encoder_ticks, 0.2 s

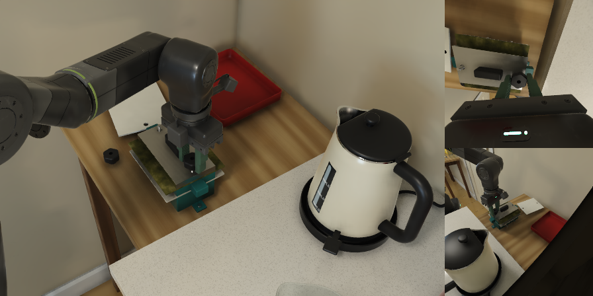R joints 44 33 72 0 74 -165, 395 -415 121, 0 0 -100, -86 -52 0, 33. Torso joints 374. Camera -223 -273 838, 65 -21 -73, -28 -96 3
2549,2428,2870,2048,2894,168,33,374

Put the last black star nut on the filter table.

2550,2423,2861,2048,2910,179,25,374
